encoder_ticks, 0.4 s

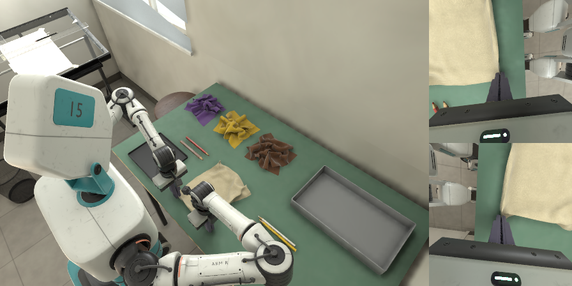R joints 96 44 -106 134 -95 79 -1, 307 -148 19, 0 0 -100, 100 1 0, 2. L joints 95 24 -103 125 88 -78 11, 305 58 19, 0 0 -100, -100 -1 0, 2. Torso joints 272. Base. Camera 82 -532 1025, 40 52 -76, 74 -67 -7
3146,2550,846,3573,973,2941,2038,2,3133,2325,877,3473,3048,1157,2173,2,272,0,0,2048

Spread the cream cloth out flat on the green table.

3147,2556,846,3586,974,2946,2045,25,3133,2326,878,3488,3045,1156,2188,25,272,0,0,2048
